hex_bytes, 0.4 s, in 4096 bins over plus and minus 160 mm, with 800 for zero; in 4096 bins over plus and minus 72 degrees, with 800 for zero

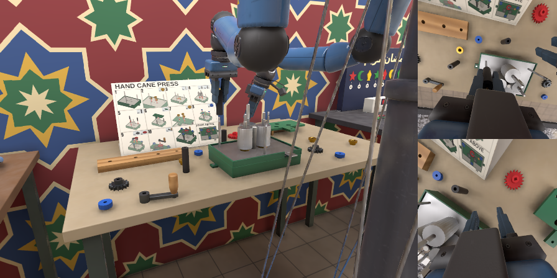R 157 205 1009, -32 94 13, 36 0 93, 42. L 32 116 853, -6 99 15, 92 0 39, 21. Base. Camera 337, -1 29 96, 100 2 0

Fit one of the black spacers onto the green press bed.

8008008008008008008D37FA7F584F800800800FFA800800800
